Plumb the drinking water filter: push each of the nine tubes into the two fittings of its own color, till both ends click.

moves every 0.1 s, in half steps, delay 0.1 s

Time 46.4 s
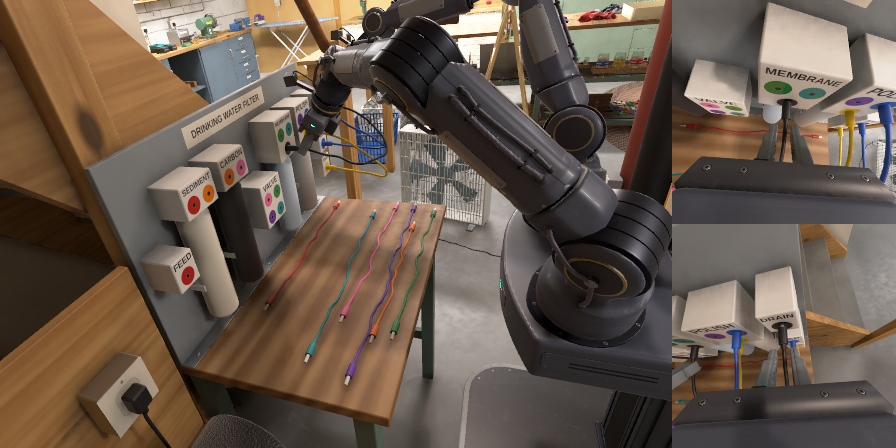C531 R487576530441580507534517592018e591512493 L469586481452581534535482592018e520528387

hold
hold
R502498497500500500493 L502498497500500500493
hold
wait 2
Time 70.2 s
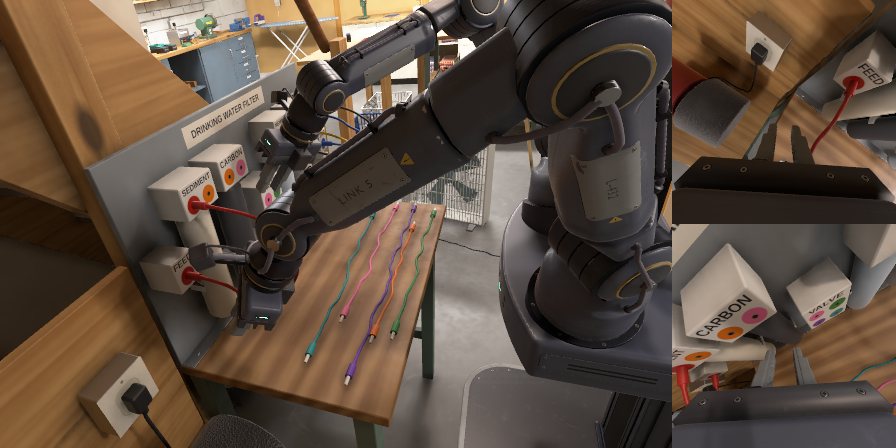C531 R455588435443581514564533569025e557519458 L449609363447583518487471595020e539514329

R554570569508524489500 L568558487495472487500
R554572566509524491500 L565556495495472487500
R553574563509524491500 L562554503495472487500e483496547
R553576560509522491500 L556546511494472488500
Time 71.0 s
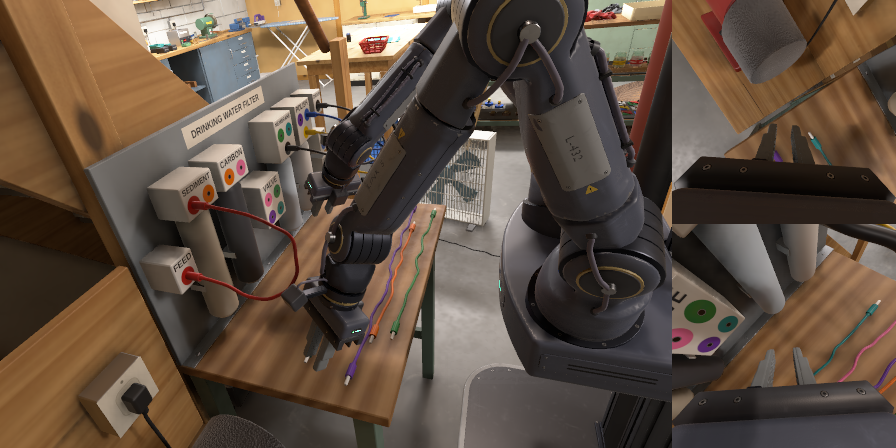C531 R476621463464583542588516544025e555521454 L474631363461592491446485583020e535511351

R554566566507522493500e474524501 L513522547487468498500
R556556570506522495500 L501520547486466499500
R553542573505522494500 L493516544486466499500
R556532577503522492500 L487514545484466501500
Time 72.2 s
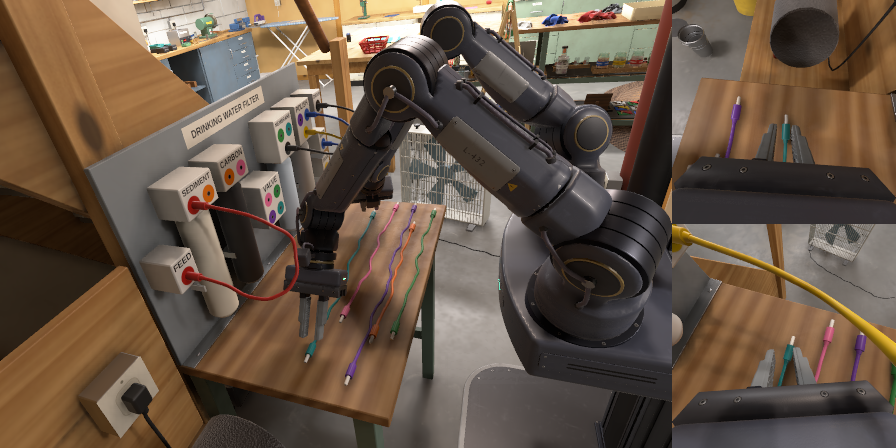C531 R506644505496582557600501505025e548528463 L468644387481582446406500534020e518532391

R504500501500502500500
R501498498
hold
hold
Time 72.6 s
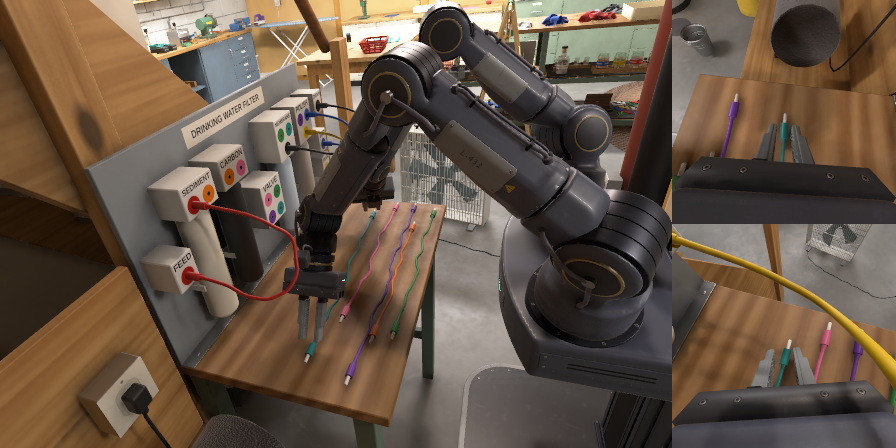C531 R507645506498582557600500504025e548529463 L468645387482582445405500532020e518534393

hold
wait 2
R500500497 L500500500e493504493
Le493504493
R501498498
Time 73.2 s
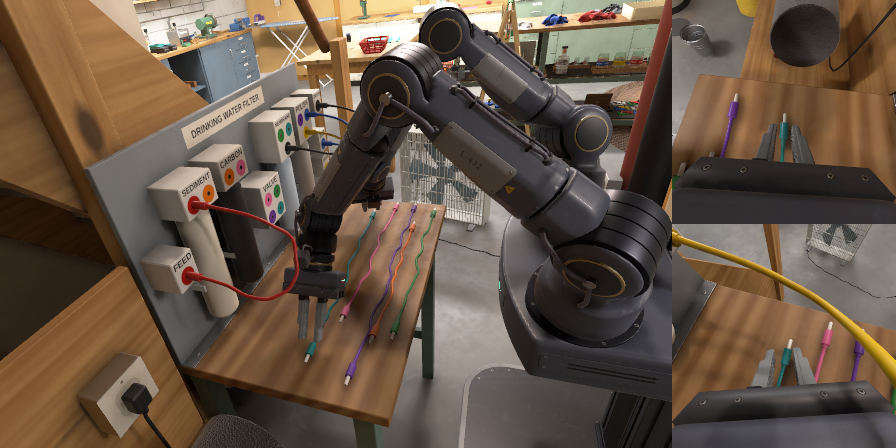C531 R506645506498582557600500504025e547529463 L468645387482582445405500532020e517534392

L501498498
hold
hold
R503508502 L500508503500498500500
R505518504501500498500 L502518504502496501500
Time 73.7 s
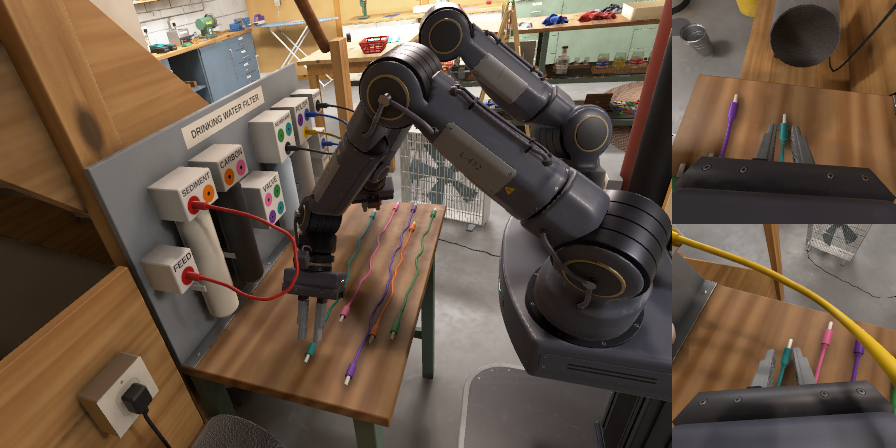C531 R507645506498582557600500504025e547529463 L468645387482582445405500532020e517534391

R505526504 L502524504
R503524500e484520501 L502524501
R503520500e488516503 L503520500
R501512498 L503512500
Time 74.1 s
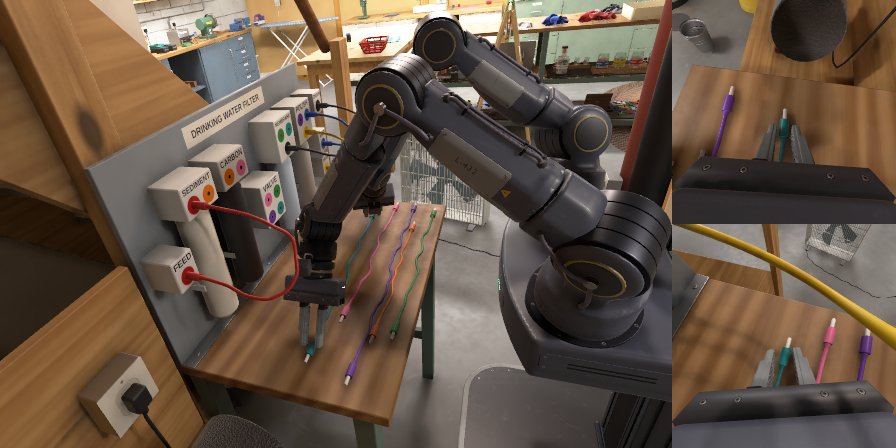C531 R507650507498582557600499504025e544533463 L468650388482582445405500531020e515537393

R501506498 L503506500
hold
hold
R501500498500500500475 L500500500500500500480
hold
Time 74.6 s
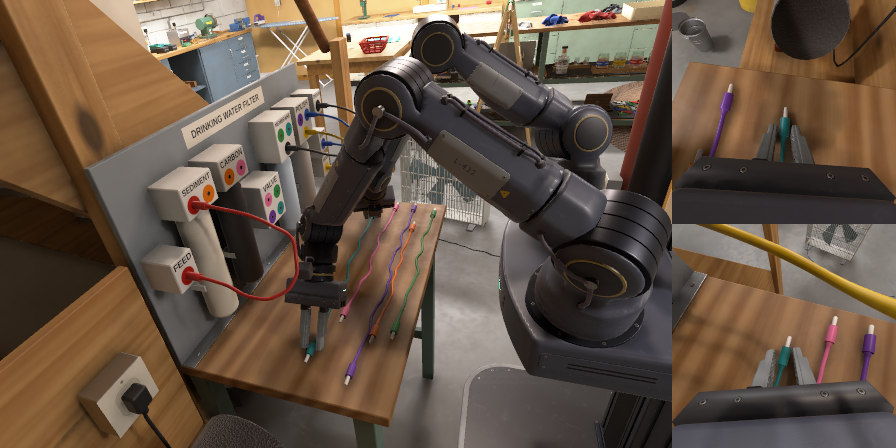C531 R507651507498582558600500504025e543534463 L468651388482582445405500531020e515539394

hold
hold
hold
L501500498
hold
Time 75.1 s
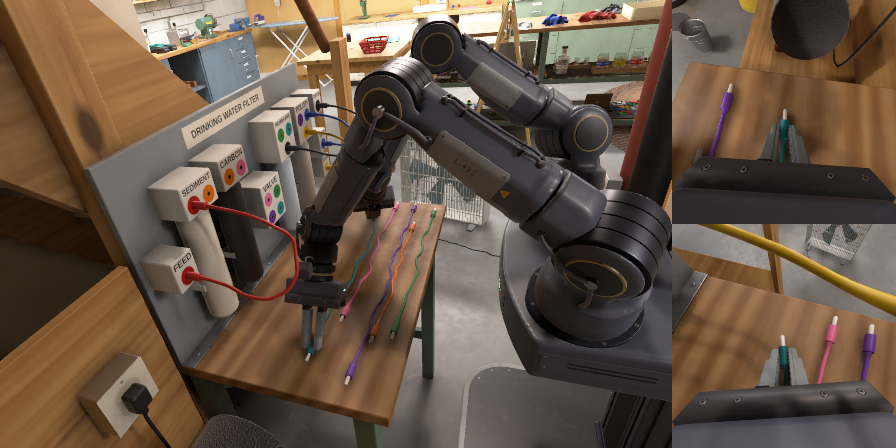C531 R507651506498582558600500504013e543534463 L468651388482582445405500531012e515539394

R503492500 L501488498
R504476498 L500472497
R504472488503500500500 L494456491500504500500
R506484475506502499500 L488448482500508500500
R516492460505500496500 L480446473498512499500
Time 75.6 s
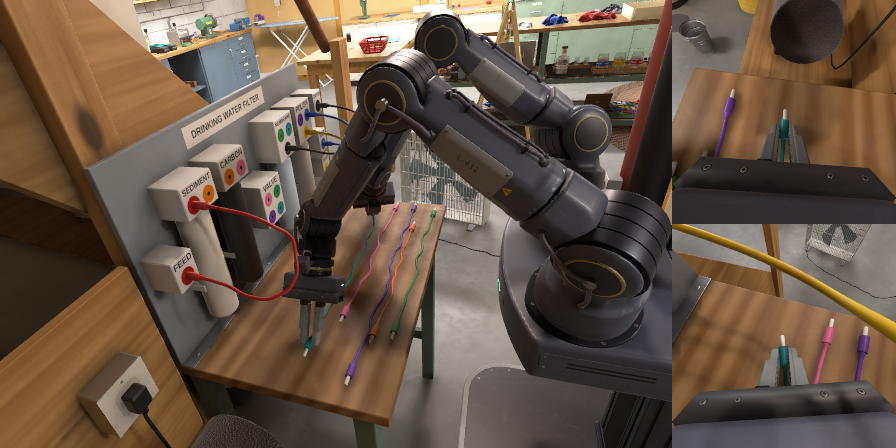C531 R507648506498582558600500504013e545531462 L467646387481582446405500532012e516535392

R530490448504496495500 L475450472497518500500
R549472446499492494500 L478456482499524502500
R562450451495490494500 L482462494500528503500
R568432457492488494500 L488470506502528501500
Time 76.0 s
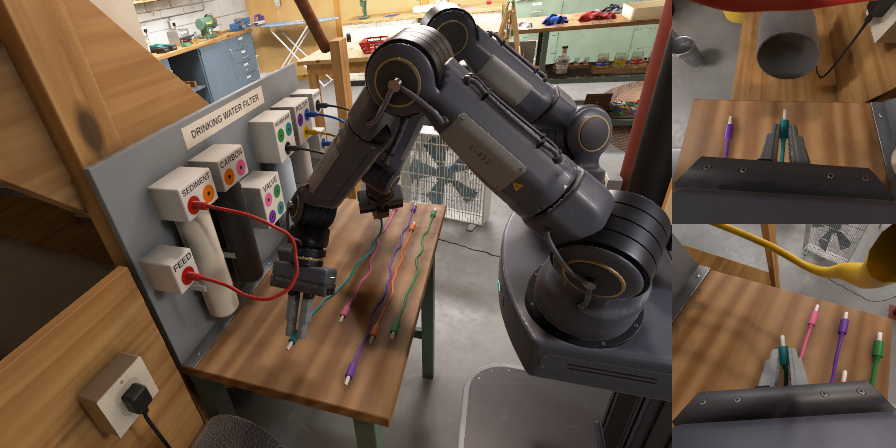C531 R513645495499580560600496506013e548527455 L462636382475582448410500544012e520528385

R566424463490486493500e591426531 L492478514502528501500
R561416467490482493500 L495482521502528501500
R551414473489482495500 L496482529503530500500
R540408475491480496500 L498482538503532500500
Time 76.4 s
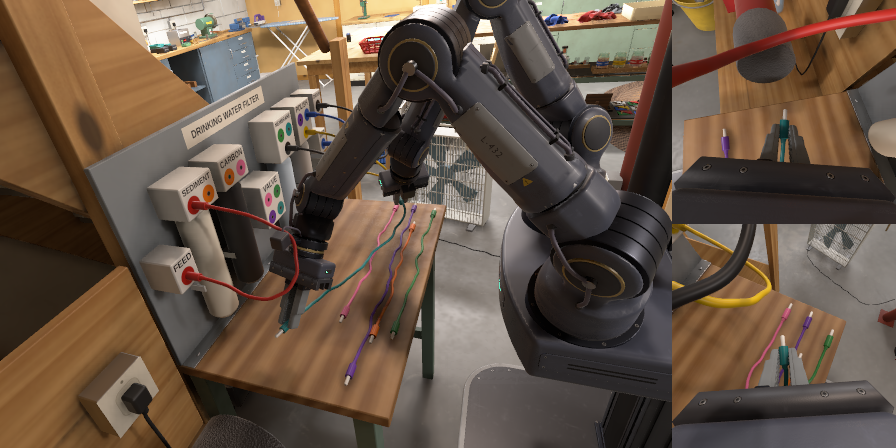C531 R527629487496584554598493518013e568512460 L460631385464582455421499562012e523523382

R528400475491476496500 L500484544503534500500
R507400480493474500500 L503484554504536501500
R487402483493474503500 L502484563506536502500
R466402485495474506500 L503484571507536500500e505494494
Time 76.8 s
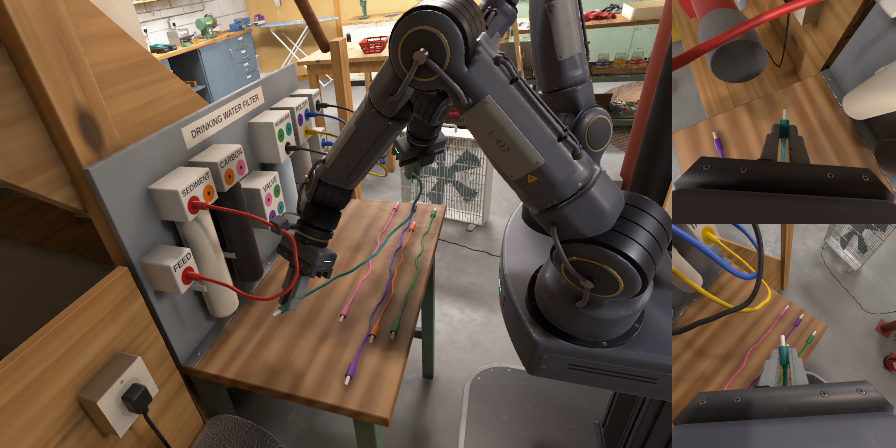C531 R532609482489588547593493535013e593503470 L460627395454583468439497579012e526520381

R449406488497472508500 L505486575506536499500e502496494
R436412493499470509500 L506484578504536501500
R426418496500470510500 L508484582506536502500
R421424497499470512500 L509484583507536500500
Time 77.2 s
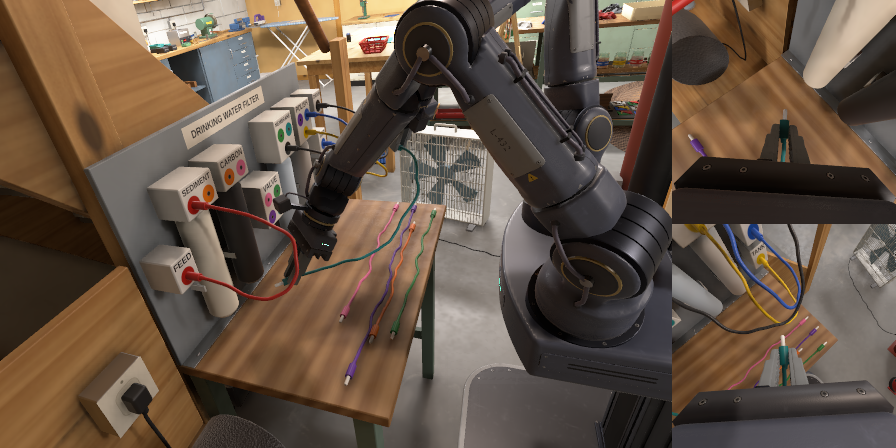C531 R522589480475588541584499554013e604502474 L460624411447584485463494593012e528518380

R415432498498470513500 L511486584507534500500
R412440499498468513500 L511484587507536500500
R411448500499468514500 L513482588507536500500
R416464504499468514500 L516482583506536502500
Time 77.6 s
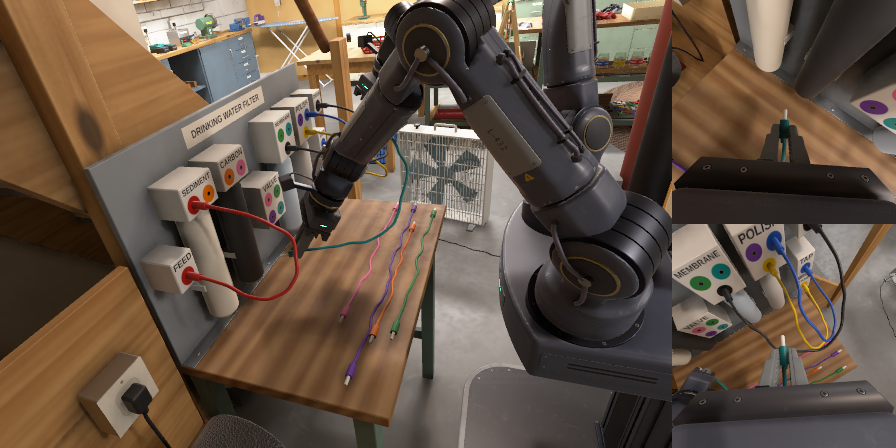C531 R504574479460586532570506571013e602503475 L462621429445584503489489599012e528518381

R421478507498468513500 L518480582508536503500
R429496510497468510500 L517478579508536503500
R436512511496468509500 L516478573506536502500
R443524514495472506500 L509482563503530502500
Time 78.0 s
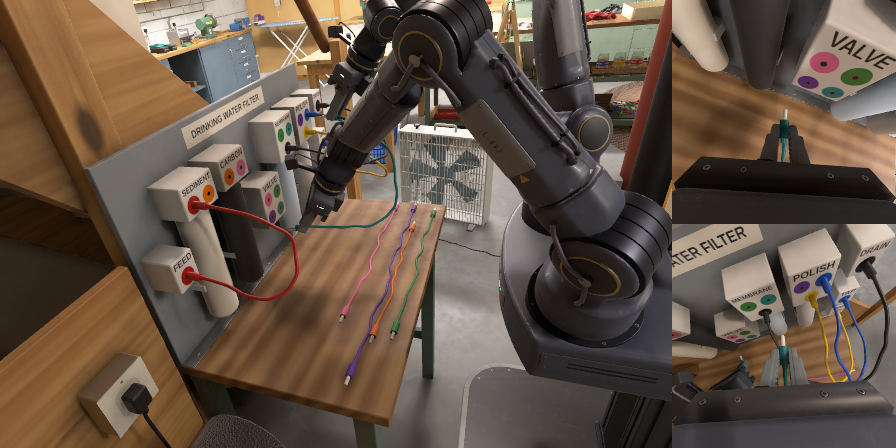C531 R486569481446582520550513585013e594504476 L465617447447582521515484598012e527519382

R448528517495478504500 L494484553503524502500
R460522515496486502500 L487490535503516502500
R470512511 L483494520
R485502504 L489496509
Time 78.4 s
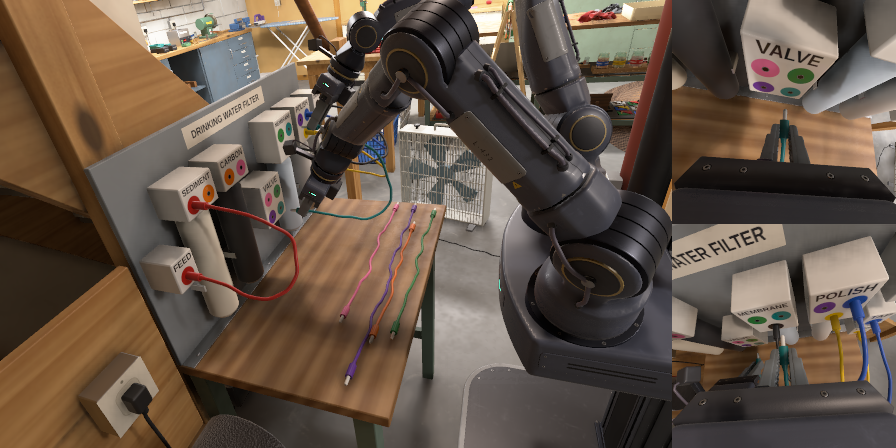C531 R475575485442581507535517592013e585508480 L465614459451581533533483593012e524522382

hold
R501498498 L500498497500500500500
hold
hold
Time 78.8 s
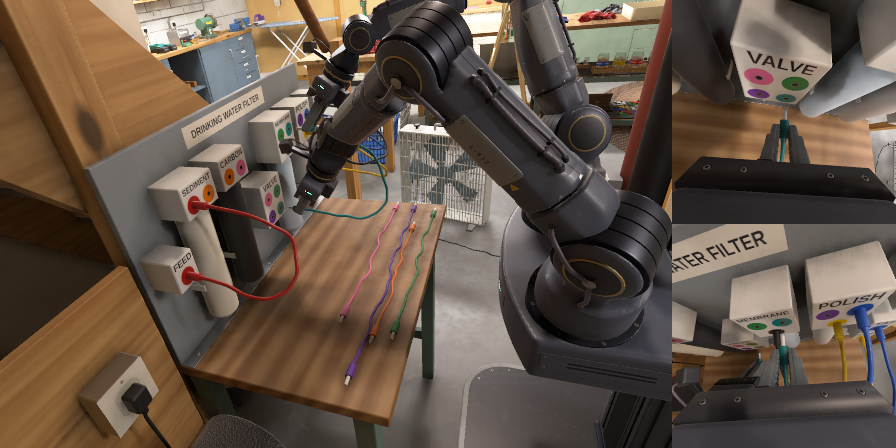C531 R473575485441581507535517592013e583509480 L463614460451581533534482592012e522524382

hold
R492498504 L493498503500502500500
R481500509 L485500504500504500500
R480502508 L482500504
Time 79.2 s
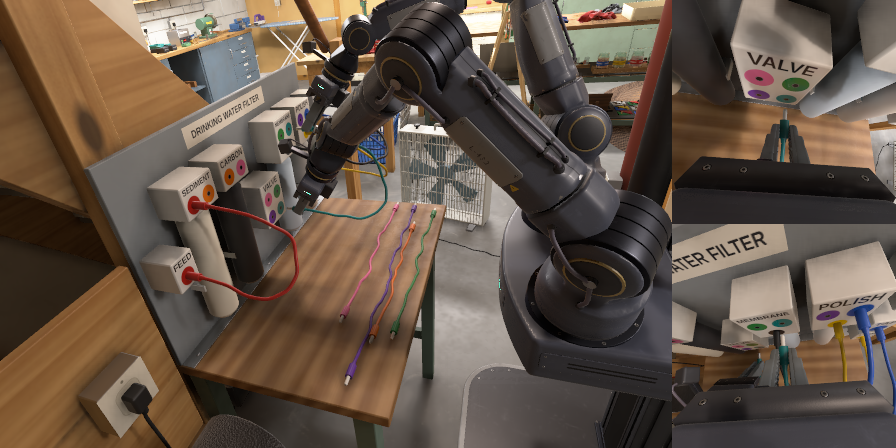C531 R472575486441581507535517592013e582509480 L462614460451581533535483592012e522524382

R485498504 L487500505
R489496502 L489498505
R490498503 L488498503e487514498
R488498503500500503500 L485498504e487514498
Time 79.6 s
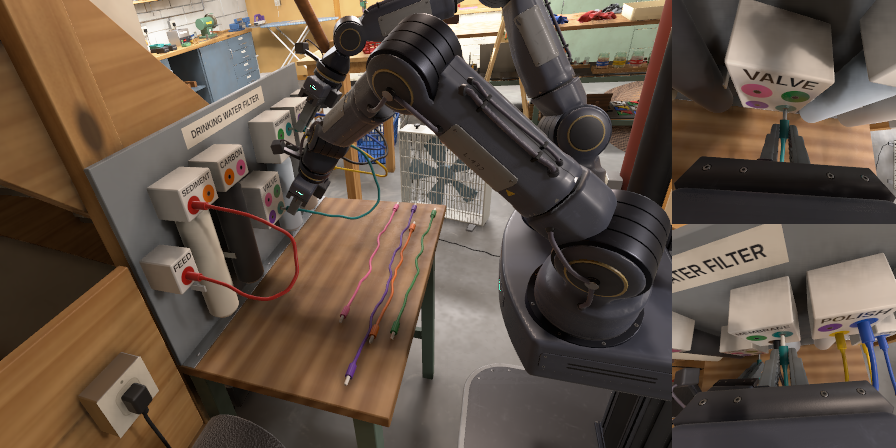C531 R468575487442581507535517592013e579511481 L459614462452581534535483592012e519527382

R484498506 L483498503500500503500e488514503
R477498508502500504500 L475500507502498504500
R472496512503500507500 L467500508504498505500
R472496512 L467498508
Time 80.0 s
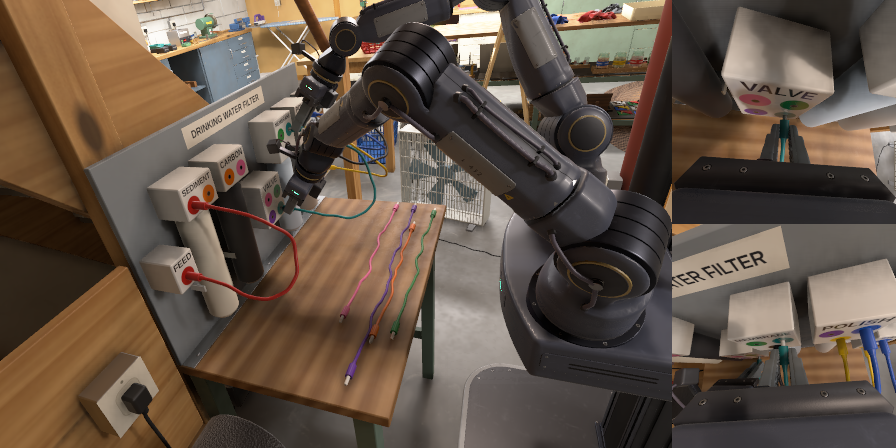C531 R465576488441581507535517592013e576512481 L456614463452581534536483592012e517529382

R465496514501502508500 L460498511503498507500
R465496514503502510500 L461498509
R471498513 L463500508
R471496513
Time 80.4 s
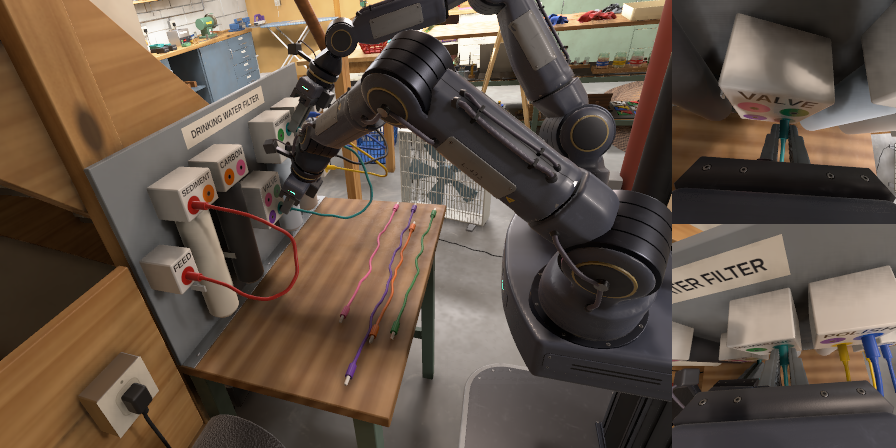C531 R464576489441581507535517592013e574514481 L455614463452581533535483592012e516531383

R472496512 L464498509
R481496509503500507500 L475498504503500507500
R492496504502500504500 L487498501502500504500
R500498500500500503500 L496498499
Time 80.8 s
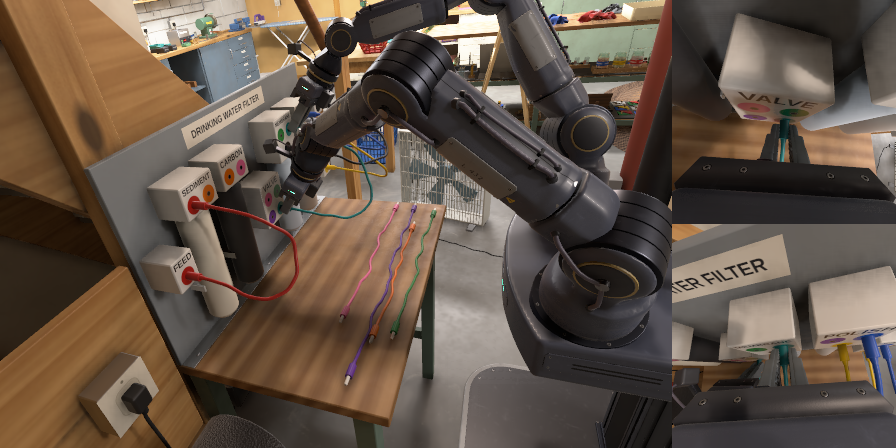C531 R464576489441581507534517592013e573514481 L455614463452581533535483592012e515531383

R504498498500500500500 L500498497502500501500
L501498498
L500498497
hold
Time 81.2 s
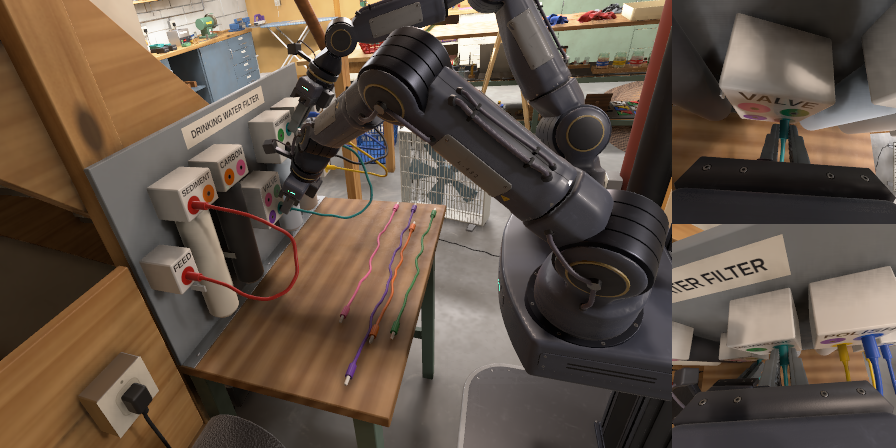C531 R464576489441581507534517592013e575513481 L455614463452581534535482592012e516530382

hold
R504498498500500500510 L501498498499500502510
R504498498 L501498498499500502508
hold
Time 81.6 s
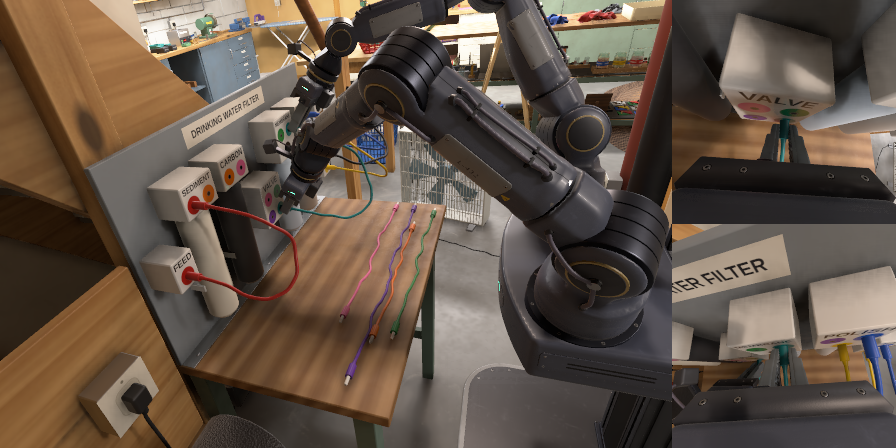C531 R464576489441581507534517592013e575513481 L455614463452581534535483592012e517529383

L502498497
hold
hold
R507490497 L505490496
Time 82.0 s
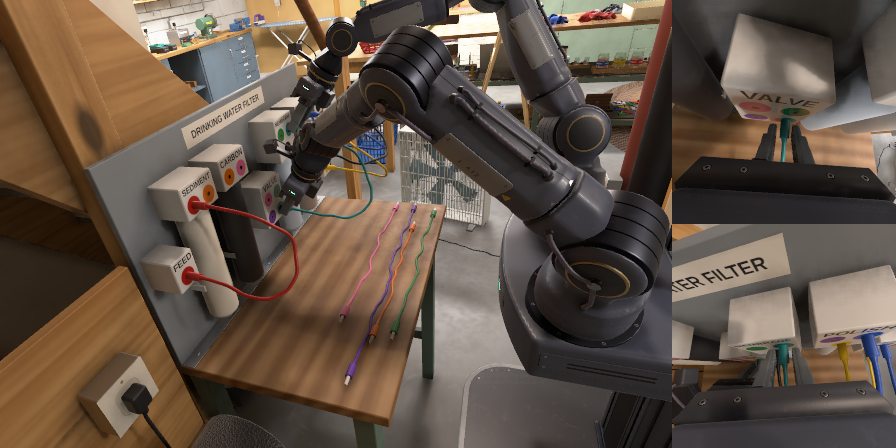C531 R464575489441581507534517592023e576512481 L455614463452581534535483592020e517529383

R516474499 L513474489
R534462497500504500500 L521462478500496500500
R552456496500510500500 L524458463498490499500
R568466497501516498500 L523468450498480499500
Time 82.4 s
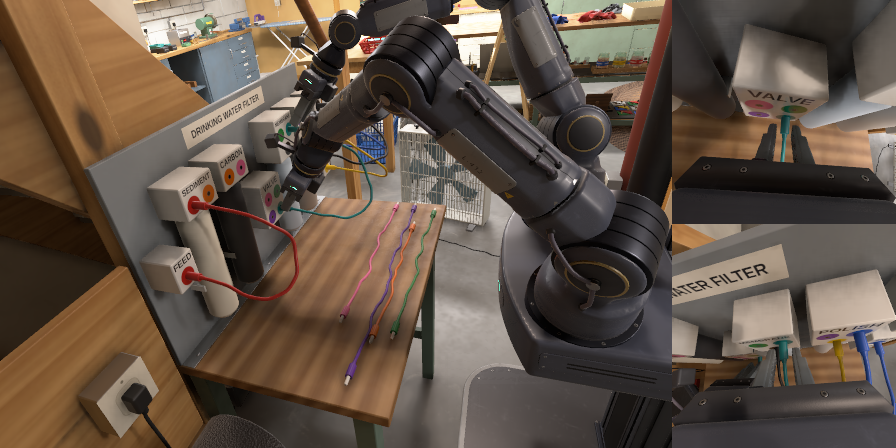C531 R467571489441581507535517592023e579511481 L457610461451581533534483592020e519526380

R577486499500522497500 L516488440497470498500
R580506498501528496500 L514506436495466496500
R580516498501530496500 L513514433495464496500
R581524497501530496500 L515518432495462496500
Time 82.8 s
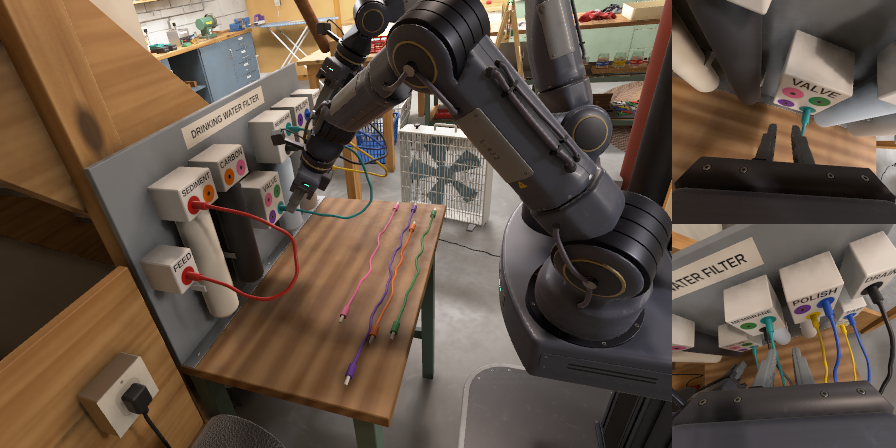C531 R483568488445582517550516585023e593505478 L461607449447582521515485598020e526519378

R581530497501532496500 L517522428495462496500e512492501
R580538496501532496500 L521528426495462496500
R577546496501532496500 L522532425495462496500
R576556498504532495500 L526532425494462498500
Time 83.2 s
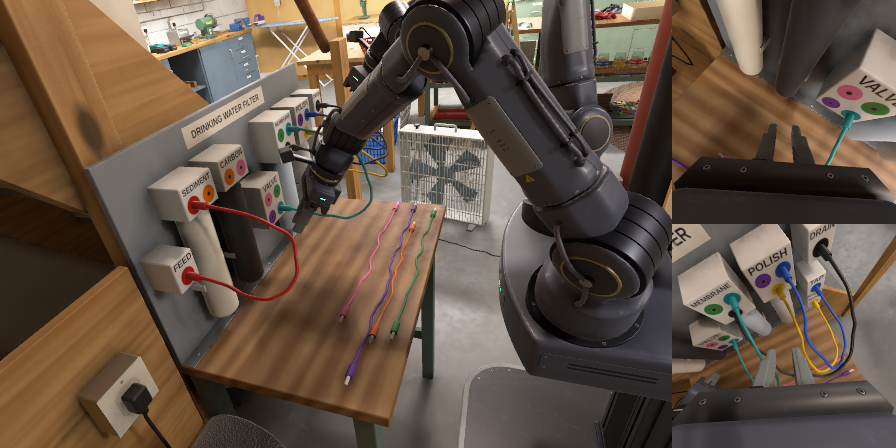C531 R500574488452583529568514572023e603503476 L464612433446584503487488598020e530516378

R573564501504532495500 L529534425494464498500
R573572508504534495500 L529536422494462498500
R568576515502534497500 L528536424495462496500
R566582521504534495500 L527538421495462496500
